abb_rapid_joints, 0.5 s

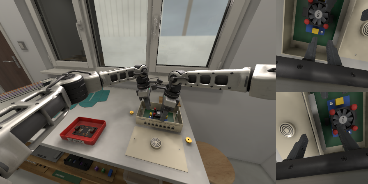R joints 107 11 -116 70 -59 68 139, 525 -16 92, 1 18 -98, 100 0 1, 70. L joints 93 18 -90 61 -77 82 132, 563 65 101, 0 -24 -97, -100 0 1, 23. Torso joints 327. Base. Camera 128 21 428, 85 21 -48, 24 -97 0
T_ROB_R: MoveAbsJ [107.1,11.3,-115.8,69.9,-59.1,67.5,139.4], vmax, fine, tool0;
T_ROB_R: g_MoveTo 70.4;
T_ROB_L: MoveAbsJ [92.7,18.2,-90.4,60.7,-77.3,82.3,132.3], vmax, fine, tool0;
T_ROB_L: g_MoveTo 22.8;
Set_torso [327.2];
Set_base [0.0,0.0,0.0];

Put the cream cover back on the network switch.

T_ROB_R: MoveAbsJ [116.3,9.3,-119.4,93.6,-62.9,65.1,161.5], vmax, fine, tool0;
T_ROB_L: MoveAbsJ [94.9,22.3,-93.9,58.3,-80.9,87.8,126.0], vmax, fine, tool0;
T_ROB_L: g_MoveTo 37.8;
